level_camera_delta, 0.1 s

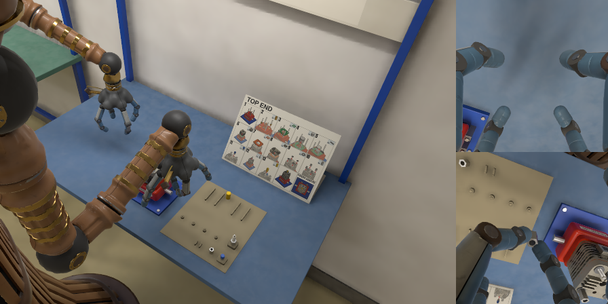R -85 921 758, 0 100 1, -53 0 85, 9, tips 0 -14 178, 118 0 176, 0 14 178, -116 0 177. L -373 993 1160, 0 100 0, -63 0 78, 101, tips 0 60 179, 61 0 179, 0 -60 179, -60 0 179. Base. Camera 1108, 6 69 72, 100 -9 0

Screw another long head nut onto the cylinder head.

R482493518500458500491t500509495i498500501m500487492r500500500 L500500500500500500499t500500500i501500500m500500500r500500500 B500500500
